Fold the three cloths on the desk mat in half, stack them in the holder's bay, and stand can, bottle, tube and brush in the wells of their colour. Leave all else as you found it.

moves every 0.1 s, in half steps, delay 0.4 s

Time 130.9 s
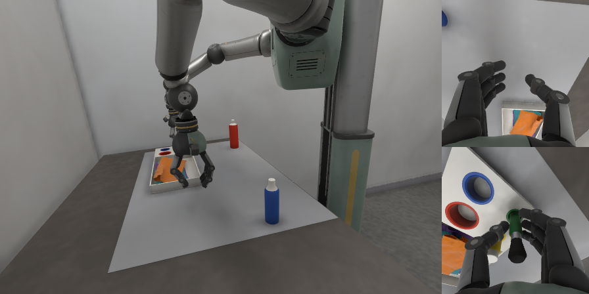C516 R436577548502600502551497586021t500479645i523516646m500518647r477516646e499469554 L476567392500600500403500477034t500527645i523475647m500475647r477475647e496461330

hold
R503496501
R503484501
R503468501
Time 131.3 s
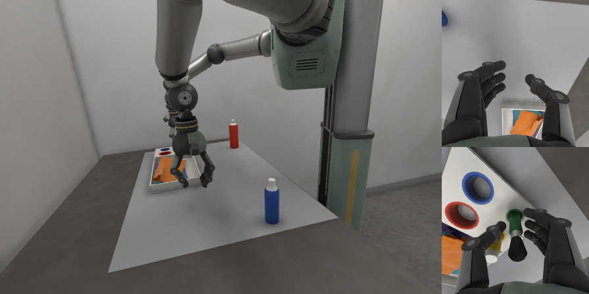C516 R436577548502600502551497586033t500474645i523523646m500525647r477523646e499469554 L476567392500600500403500477034t500527645i523475647m500475647r477475647e496461330

R502448499
R504430498
R502424499
R503428501
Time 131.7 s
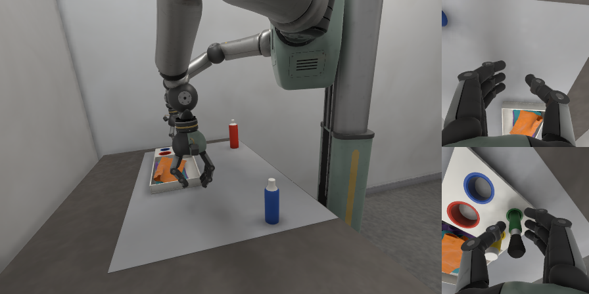C516 R436574548502600502551497586033t500474645i523524647m500524647r477524647e500466555 L476567392500600500403500477034t500527645i523475647m500475647r477475647e496461330

R503444501
R503464501
R503482501
hold
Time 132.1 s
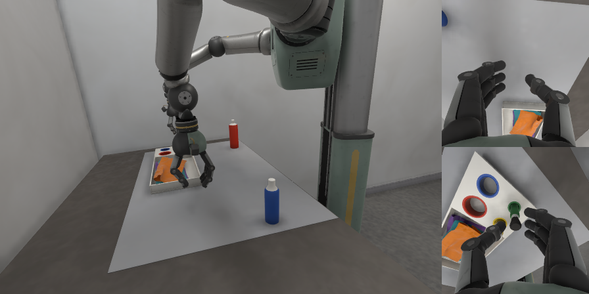C516 R436559548502600502551497586033t500474645i523524647m500524647r477524647e502457557 L476567392500600500403500477034t500527645i523475647m500475647r477475647e496461330

hold
B499499500
B491496500
B478490501
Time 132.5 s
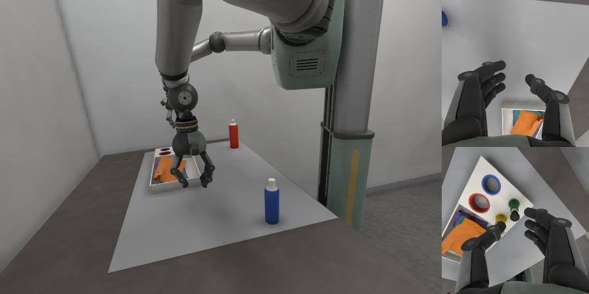C516 R436554548502600502551497586033t500474645i523524647m500524647r477524647e502454558 L476567392500600500403500477034t500527645i523475647m500475647r477475647e496461330

B465484502
B461482502
B467485501
B482492500
hold
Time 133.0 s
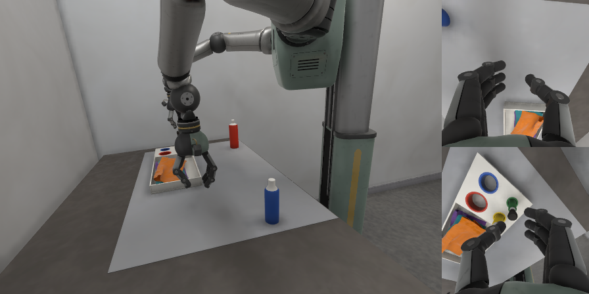C516 R441555549503600503551496586033t500474645i523524647m500524647r477524647e511454560 L482568393501600500403501476034t500527645i523475647m500475647r477475647e506461332

hold
hold
hold
hold
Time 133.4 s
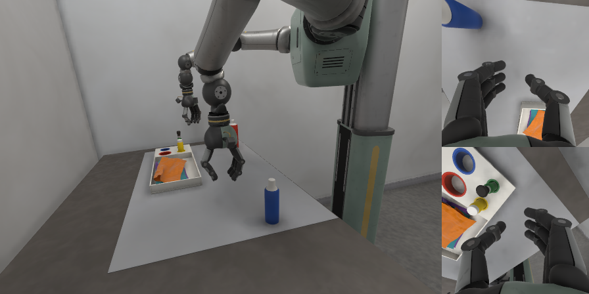C516 R456553553501600502551498586033t500474645i523524647m500524647r477524647e521455562 L498566397499600500403499476035t500527645i523475647m500475647r477475647e515461335

hold
hold
hold
hold
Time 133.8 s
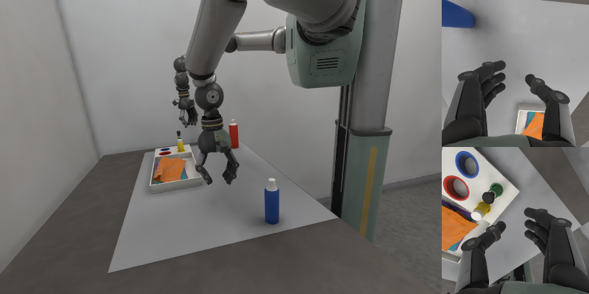C516 R453555552503600503551496586033t500474645i523524647m500524647r477524647e520454562 L494567396501600500403501476035t500527645i523475647m500475647r477475647e515461334

R504498500
R522494502t500497500i500504500m500504500r500504500
R541492505t500493500i500508500m500507500r500508500
R563490506t500490500i500511500m500510500r500511500
